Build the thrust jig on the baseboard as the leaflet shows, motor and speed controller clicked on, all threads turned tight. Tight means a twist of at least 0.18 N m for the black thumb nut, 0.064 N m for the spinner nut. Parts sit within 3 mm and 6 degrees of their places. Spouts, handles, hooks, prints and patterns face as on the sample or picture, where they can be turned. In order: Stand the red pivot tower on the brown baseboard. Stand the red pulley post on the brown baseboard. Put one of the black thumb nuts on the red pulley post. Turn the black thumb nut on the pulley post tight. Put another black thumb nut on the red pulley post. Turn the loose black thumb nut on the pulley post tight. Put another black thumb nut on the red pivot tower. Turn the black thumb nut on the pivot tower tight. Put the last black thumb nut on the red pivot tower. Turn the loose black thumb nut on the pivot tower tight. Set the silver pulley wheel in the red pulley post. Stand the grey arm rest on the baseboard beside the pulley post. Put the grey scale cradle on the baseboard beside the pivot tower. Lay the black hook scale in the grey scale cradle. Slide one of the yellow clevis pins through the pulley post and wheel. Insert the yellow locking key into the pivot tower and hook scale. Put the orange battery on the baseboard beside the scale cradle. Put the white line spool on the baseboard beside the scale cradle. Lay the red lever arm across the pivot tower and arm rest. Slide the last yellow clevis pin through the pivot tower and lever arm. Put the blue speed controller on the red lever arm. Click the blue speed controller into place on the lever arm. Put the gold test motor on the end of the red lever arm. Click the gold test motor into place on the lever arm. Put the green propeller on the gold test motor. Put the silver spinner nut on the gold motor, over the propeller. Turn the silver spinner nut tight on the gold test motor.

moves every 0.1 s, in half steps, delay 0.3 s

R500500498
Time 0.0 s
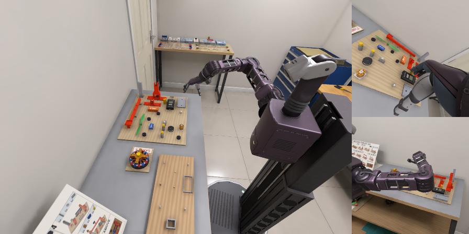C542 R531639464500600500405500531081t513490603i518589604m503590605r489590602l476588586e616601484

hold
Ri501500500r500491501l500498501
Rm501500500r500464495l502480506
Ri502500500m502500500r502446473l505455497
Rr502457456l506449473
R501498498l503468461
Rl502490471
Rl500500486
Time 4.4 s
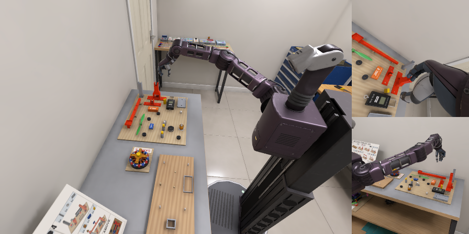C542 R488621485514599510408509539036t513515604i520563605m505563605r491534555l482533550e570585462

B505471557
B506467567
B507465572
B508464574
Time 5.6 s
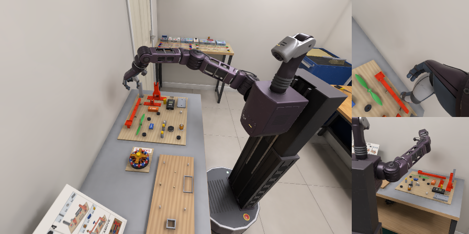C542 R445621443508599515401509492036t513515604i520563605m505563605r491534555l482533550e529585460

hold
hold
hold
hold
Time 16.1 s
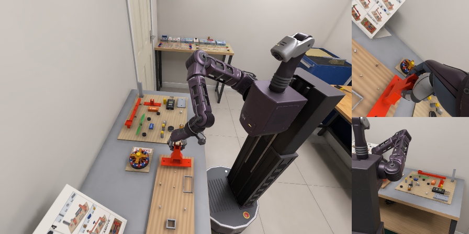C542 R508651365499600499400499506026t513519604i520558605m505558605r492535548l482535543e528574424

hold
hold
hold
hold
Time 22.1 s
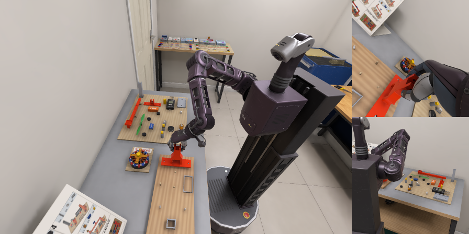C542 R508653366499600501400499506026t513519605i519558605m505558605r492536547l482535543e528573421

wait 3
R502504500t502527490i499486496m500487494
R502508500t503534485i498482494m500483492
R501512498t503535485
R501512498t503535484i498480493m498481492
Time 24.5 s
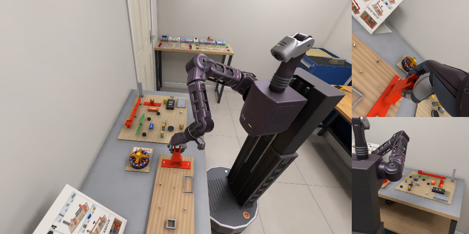C542 R508657365498600501400498506025t512520604i520557605m504558605r492536547l482535543e528576420

Rt502519495i499490498m501490497
Rt500499500i500499500m500499500
Rt500498500i500502500m500502500
Rt500497500i500504500m499504500
Rt500493500i500508500m500508500r500500501l500500501
Rr500499505l500499503
Rt500497500i500503500m501503500r500499504
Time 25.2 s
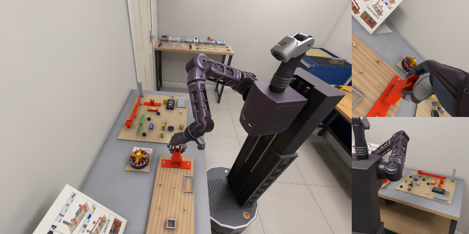C542 R508657365498600501400498506029t512517604i520559605m504559605r492536547l482535543e528576420

Rl501499504
Rt501501500m501499500r500498503l501499503
Rl501499503
Rt500501500r500499503
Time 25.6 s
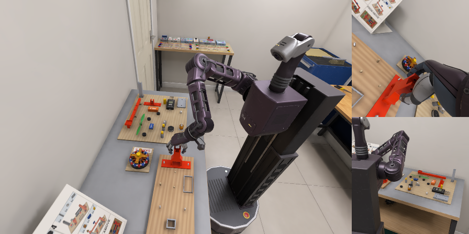C542 R508657365499600502400498506041t512512604i520566605m504566606r492535551l482534546e528576420

Rt500501500
Rl500500501
R502496500m500501500r500501501
R504478499
R504460499
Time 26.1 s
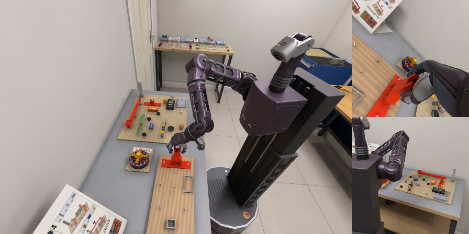C542 R508657365499600501400498506040t513513604i520565606m505565606r492533554l482532549e528576420

R502448500
R500448508
R492458535498500500500
R485472570e504474575
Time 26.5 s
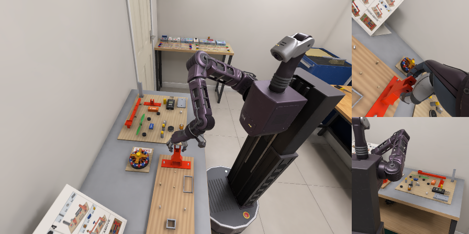C542 R508652365499600501400498506040t513513604i520565606m505566606r492534555l482532550e528574421

R475482597496500499500e505480602
R470484609496500499500e508488615
R465488614494500500500e514500622
R463490615494502501500
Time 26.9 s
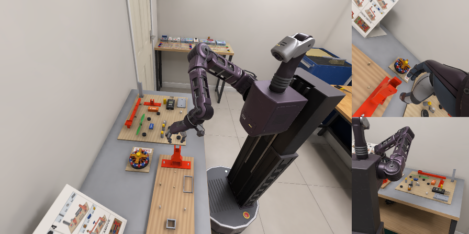C542 R506645374498600500400498506040t513513604i520565606m505566606r492534555l482532550e530568430

R462494611494502501500e523528626
R459498609494502500500e526548629
R457504610494500500500e530568629
R456506610494500501500e538574618
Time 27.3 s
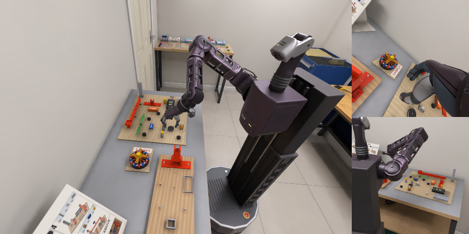C542 R499643397498600496400499507040t513513604i520565606m505566606r492534555l482532550e532567454

R456510610496502501500e545572606
R457514608496502501500e547572587
R457518608494500501500
R457524610494500501500
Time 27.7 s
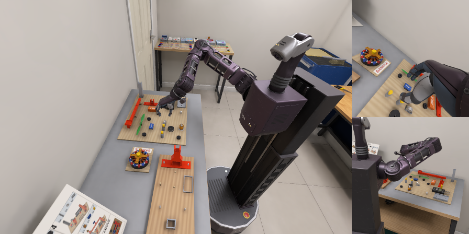C542 R490644418498600491400499507040t513513604i520565606m505566606r492534555l482532550e538579478

R459526609494500500500
R461530607494502500500
R463532606
R464536604496500501500
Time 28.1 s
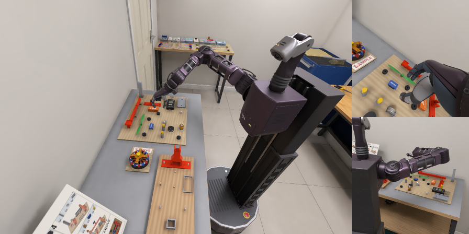C542 R481648440498599487400499507040t513513604i520565606m505566606r492534555l482532550e548591494

R467538605496500501500
R469540605496500501500
R469542605496500501500
R470544602
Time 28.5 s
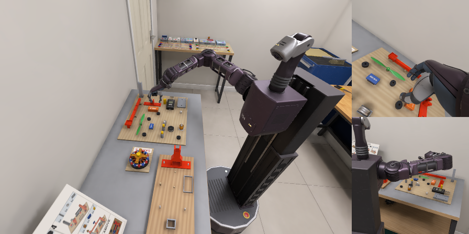C542 R473655461499599483400500508040t513513604i520565606m505566606r492534555l482532550e554597500

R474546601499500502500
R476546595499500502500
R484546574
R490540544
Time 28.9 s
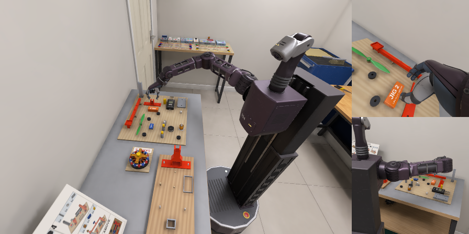C542 R467663482499598480400500508040t513513604i520565606m505566606r492534555l482532550e555602501

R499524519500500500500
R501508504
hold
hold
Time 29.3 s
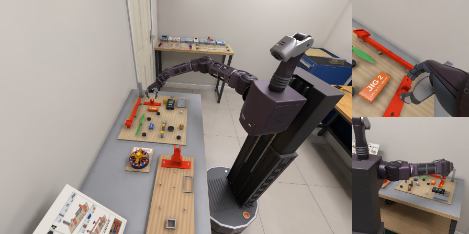C542 R464672495498598479400500508040t513513604i520565606m505566606r492534555l482532550e552608499

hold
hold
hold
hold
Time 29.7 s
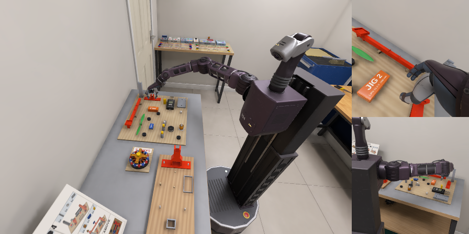C542 R464673496498598479400500508040t513513604i520565606m505566606r492534555l482532550e551609498

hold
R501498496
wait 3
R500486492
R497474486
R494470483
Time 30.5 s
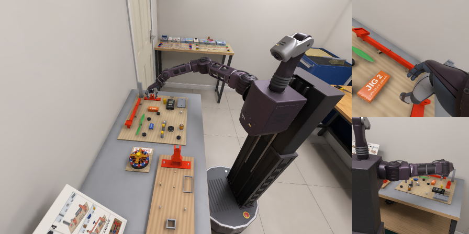C542 R464673495498598479400500508040t513513604i520565606m505566606r492534555l482532550e551609498

R494476485500498500500
R497486488
hold
hold
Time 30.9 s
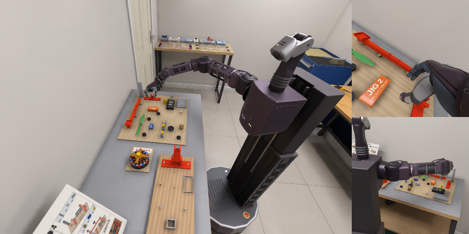C542 R463669493498598479400500508040t513513604i520565606m505566606r492534555l482532550e551607498

R501498498
hold
B499497500
B496486500
B493472501
B490461502
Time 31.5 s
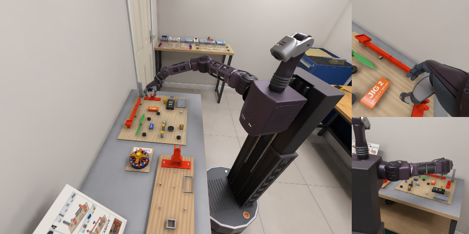C542 R462667493499598479400500507040t513513604i520565606m505566606r492534555l482532550e550607498

B489457502
B490460502
B492469501
B496483501
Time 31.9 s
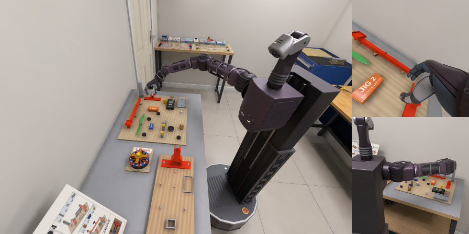C542 R463667502499598479400500507040t513513604i520565606m505566606r492534555l482532550e551607508

hold
hold
hold
hold
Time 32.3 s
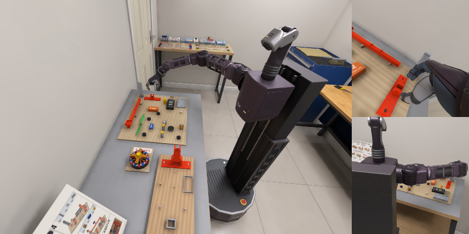C542 R463668516499598478400500506040t513513604i520565606m505566606r492534555l482532550e551607521

hold
hold
hold
R501498496
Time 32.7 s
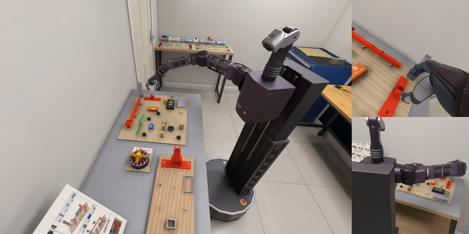C542 R463667515499598479400500506040t513513604i520565606m505566606r492534555l482532550e551607521

R498508490
R494518485
R494522485
R498522492
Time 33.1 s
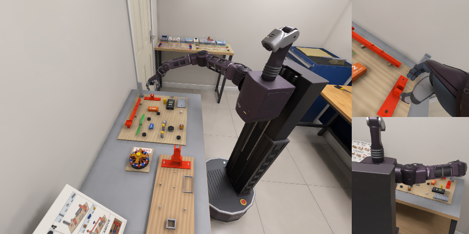C542 R463667515499598479400500506040t513513604i520565606m505566606r492534555l482532550e551607521

R501514498
hold
hold
hold
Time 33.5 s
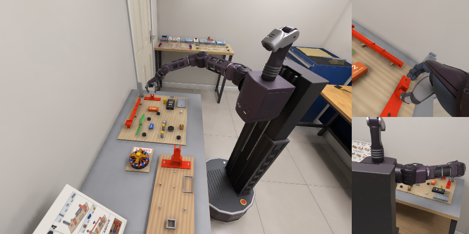C542 R462672513499598479400500506040t513513604i520565606m505566606r492534555l482532550e549609519

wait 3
R504514499
R504530499502502501500
R504542499
R504542499
R504540499500500500500
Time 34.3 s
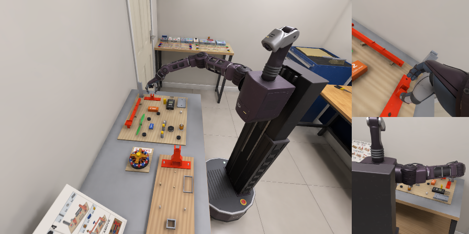C542 R462673513499598479400500506040t513513604i520565606m505566606r492534555l482532550e549609519

R503536497
R501522498
hold
hold
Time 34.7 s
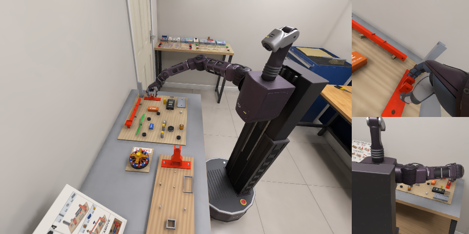C542 R462682513498598480400500507040t513513604i520565606m505566606r492534555l482532550e548614517

Rt500505500i500495500m500495500
hold
Ri500494500
Rt500504500i500494500m500496500
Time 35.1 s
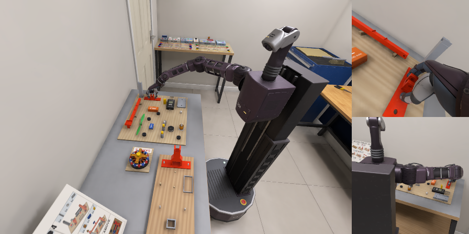C542 R462684513498598480400499507039t513513604i520565606m505565605r492534555l482532550e547615517

Ri500494500m500496501
Rt500499500i500494500m500496501
Ri500494500m500496501
Ri500499500m500495500
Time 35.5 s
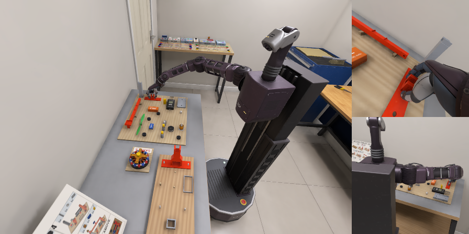C542 R462685513498598480400499507029t513518604i520558606m505560605r492534555l482532550e547615517

Rm500495500
Rm500495500
Rm500496500
Rt500508499i499496499m500499500
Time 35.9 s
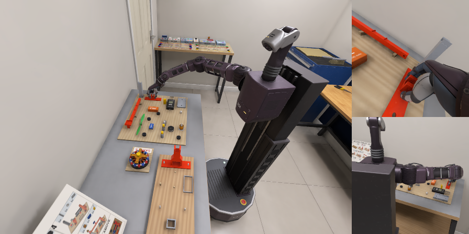C542 R462684513498598480400499507025t513516605i520553606m505554605r492534555l482532550e547615517

Rt501514498i499493498m500498499r500500498l500500498
Rt501519496i499491498m500496498l501500498
Rt501517496i499493498m500495497r500500497
Rt501517496i499492497m499493497l501500498
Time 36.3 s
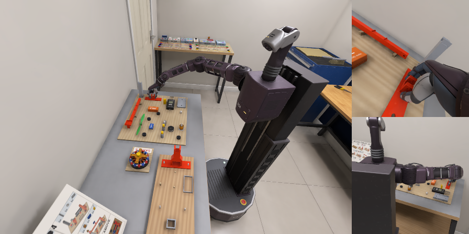C542 R462684513498598480400499507024t513515605i520553606m505551605r492534555l482532550e547615517

Rr500500498
Rr500500498l500500498
hold
Ri499492498r500500498l500500498
R503488497
R504468493r500500498l500501498
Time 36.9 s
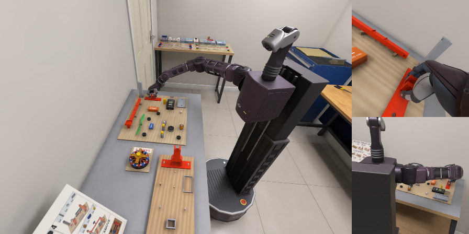C542 R462685513498598480400499507021t513518604i520552605m505552604r492534551l483533546e547615517

R507444478500498500500t501514497i499493498m500494498
R513428453t500512498i499494498m500495499r499501498e519448520
R521424429500496500500l500501499
R527430409500494500500t501513497i498493498m500494498
R532444399500494500500t502515497m500493497r500501499
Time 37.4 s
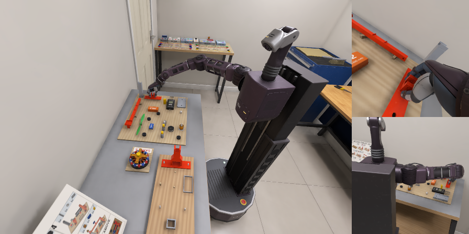C542 R462680512498598480400500507021t513518604i520552605m505552605r492534549l482533544e549612518

R537458392500494500500t502517496i499492497l500501499
R540472389500494500500r500501500e502478500
R543482384500494500500m499493497r500501500
R545490384500494498500
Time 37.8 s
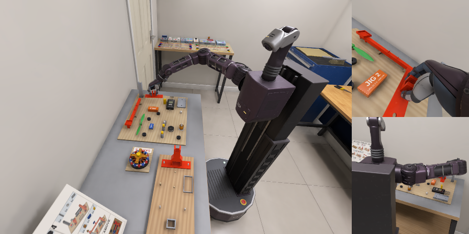C542 R467666496499598480400499503021t512518605i520552606m505552605r491535547l482534543e552603522

R547498385500494498500
R548504387500494498500
R550508388498494500500e468496473
R552508388e463498466
